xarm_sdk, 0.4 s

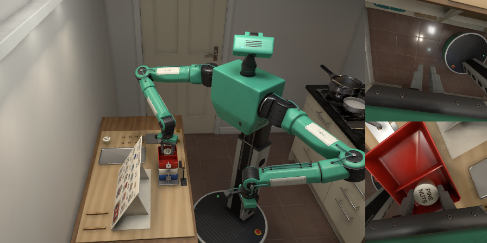R 403 -215 146, 0 -1 -100, 59 -80 1, 49. L 438 397 241, 0 0 -100, -55 -83 0, 14. Base. Camera 1185 878 1308, -52 -64 -57, -78 62 2
right.set_servo_cartesian([403.0, -215.3, 146.5, 179.7, 0.1, 36.5])
right.set_gripper_position(375)
left.set_servo_cartesian([438.5, 397.2, 241.5, -180.0, -0.1, -33.6])
left.set_gripper_position(108)
base.move(0.0, 0.0, 0.0)

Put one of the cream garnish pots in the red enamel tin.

right.set_servo_cartesian([402.8, -215.2, 142.9, 179.8, 0.3, 36.5])
right.set_gripper_position(491)
left.set_servo_cartesian([439.0, 396.9, 241.6, -180.0, -0.1, -33.6])
